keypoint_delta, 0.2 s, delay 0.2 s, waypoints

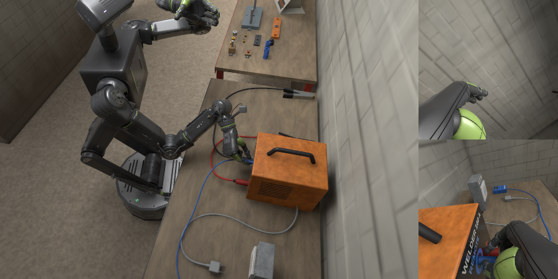R 145 855 545, 69 69 -23, -39 9 -91, 2, tips 13 38 123, 15 66 127, 6 45 62, -10 43 56, -22 42 51. L -42 407 779, 7 -9 -99, -100 6 -7, 96, tips 15 12 123, 21 -106 124, 4 -106 125, -13 -107 122, -28 -104 102. Camera 1848, -1 80 60, 100 1 0

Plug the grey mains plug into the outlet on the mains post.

R462484461513495530487502470t502474501i500517499m500500508r500498508l501497507 L500500500500500501500500501
